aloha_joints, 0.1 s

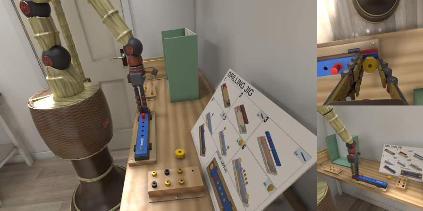R joints 0 -2 44 108 0 30 169, 447 0 74, 0 0 -100, -19 98 0, 32. Torso joints 259. Base. Camera 777 -727 488, -29 83 -47, 96 26 -12
[0.002, -0.038, 0.775, 1.885, 0.001, 0.520, 2.951, 0.24, 0.259, 0.000, 0.000, 0.000]

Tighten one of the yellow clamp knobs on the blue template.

[0.003, -0.034, 0.772, 1.881, 0.004, 0.531, 2.944, 0.32, 0.259, 0.000, 0.000, 0.000]
